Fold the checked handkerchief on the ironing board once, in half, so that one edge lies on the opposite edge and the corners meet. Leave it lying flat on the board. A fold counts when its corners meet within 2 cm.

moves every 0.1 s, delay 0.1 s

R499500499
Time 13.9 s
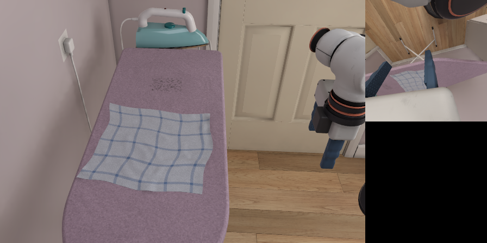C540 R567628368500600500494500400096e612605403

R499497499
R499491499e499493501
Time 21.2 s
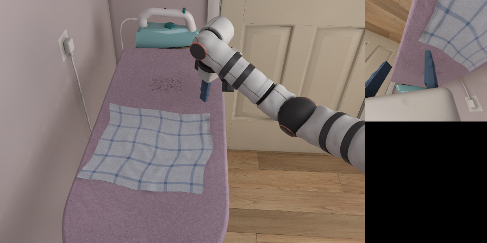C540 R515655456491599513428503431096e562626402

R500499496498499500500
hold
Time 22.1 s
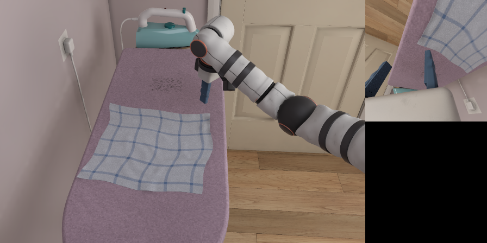C540 R515655455491599509429500430096e562626402

hold
R501510499500501500460
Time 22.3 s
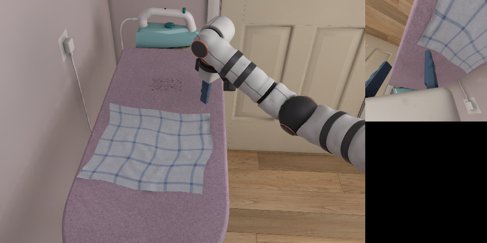C540 R515655455491599510429500430096e563626402

R501521500500501500460
R500523501500500501460
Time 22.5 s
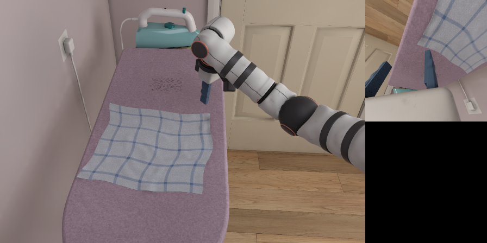C540 R515657455491599510428500430096e563627402

R499521501
R499518501500501500460
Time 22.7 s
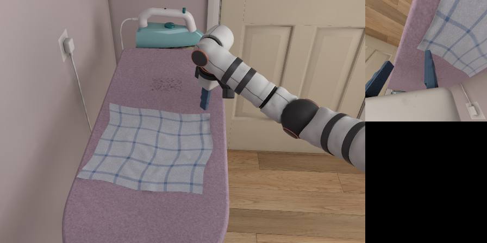C540 R515663455491599509428500430079e565629402

R499516500500501500471
R499512499
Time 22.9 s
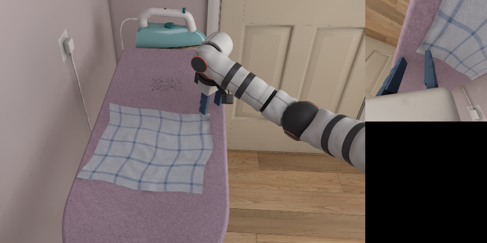C540 R514667456491599509428500431041e564630402

R501509499
R501504499
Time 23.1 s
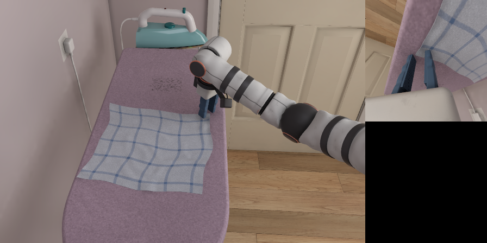C540 R514670456490599509428499431027e564631401

hold
R501501499500500500497
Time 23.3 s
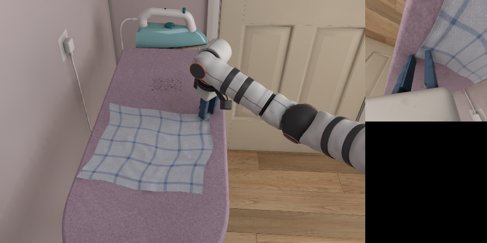C540 R514671456490599509428499431027e564631401

hold
R501501499500500499491
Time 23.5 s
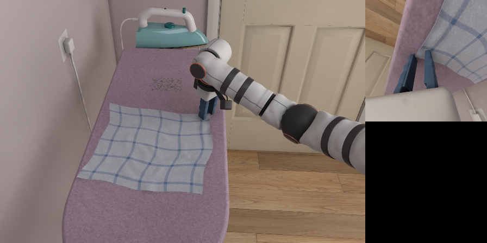C540 R514671456490599509428499431024e564631401

hold
hold
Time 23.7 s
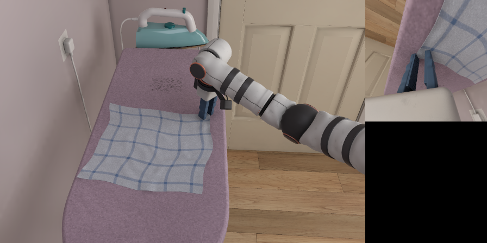C540 R514671456491599509428499431015e564631401

hold
R501501499500500500493
